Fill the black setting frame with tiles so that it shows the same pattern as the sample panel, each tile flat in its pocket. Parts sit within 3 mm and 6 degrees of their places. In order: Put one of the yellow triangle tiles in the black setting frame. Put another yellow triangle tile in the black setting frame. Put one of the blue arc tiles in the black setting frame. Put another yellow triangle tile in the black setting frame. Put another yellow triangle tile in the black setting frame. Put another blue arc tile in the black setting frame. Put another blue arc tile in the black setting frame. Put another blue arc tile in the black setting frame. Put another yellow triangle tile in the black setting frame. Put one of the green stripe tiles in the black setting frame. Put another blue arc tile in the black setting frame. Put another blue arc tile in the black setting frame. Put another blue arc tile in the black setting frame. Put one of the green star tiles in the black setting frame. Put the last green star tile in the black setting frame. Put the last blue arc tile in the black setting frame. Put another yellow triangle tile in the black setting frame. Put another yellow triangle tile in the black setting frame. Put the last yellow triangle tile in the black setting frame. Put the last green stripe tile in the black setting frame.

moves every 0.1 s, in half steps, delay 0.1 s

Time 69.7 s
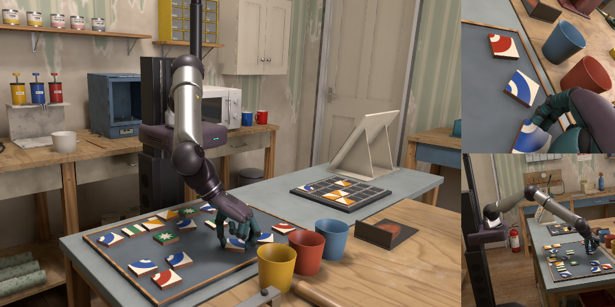C515 R506608454501600500599499486043t515518624i523575625m506575625r490540561l479540555e469511529

R527442538500494498500
R554450567502488498500r500501497l500501498e514438532
R578464597502480498500
R596480619504474497500
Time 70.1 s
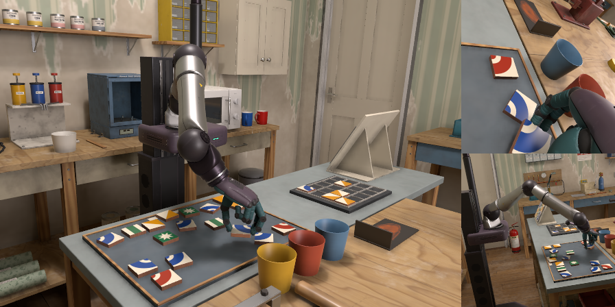C515 R511601460502600500599498490043t515518624i523575625m506575625r490540558l479540553e471503532

R604488630504468497500r499501499l500501499
R608494635507464495500e538462533
R608496637509460495500e539472529
R608498637508458497500r500501499l500501499e541480525
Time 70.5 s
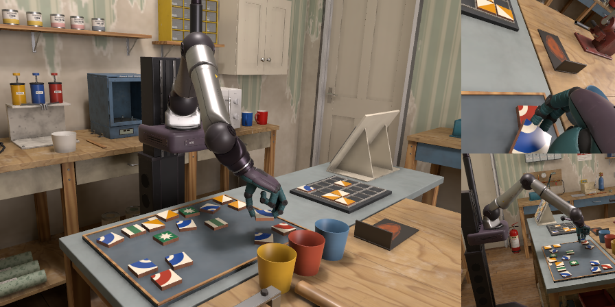C515 R527599480503600503600496506043t515518624i523575625m506575625r490541557l478541552e476494539

R609498637508456497500e547486524
R609500637508456497500e552492523
R609498637510456497500e556498521
R610498635510456497500e559504524
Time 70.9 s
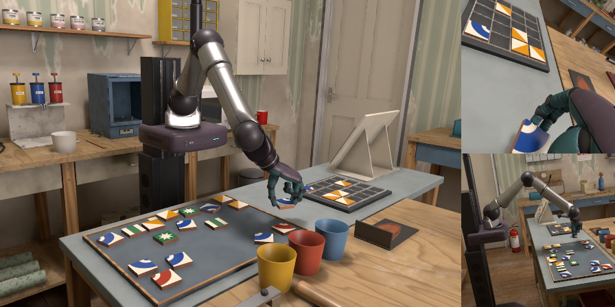C515 R544599502503600508595494529043t515518624i523575625m506575625r490542556l478542551e483491543

R610498635508458497500e563508524
R610500635508460497500e567512527
R609500637508462499500e569514529
R608502635508466499500e571518529
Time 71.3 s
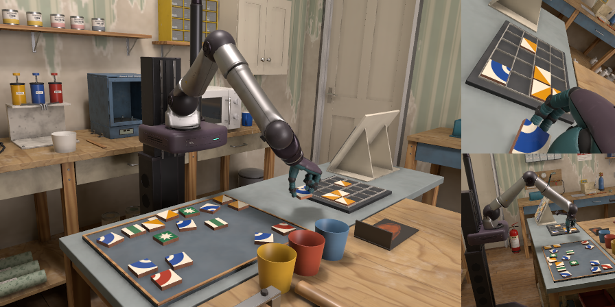C515 R561599523502599514586491550043t515518624i523575625m506575625r490542556l478542551e492492547

R604506630506470499500e571522529
R585514610506478499500e561524524
R562518583504484501500e548524518
R536514549
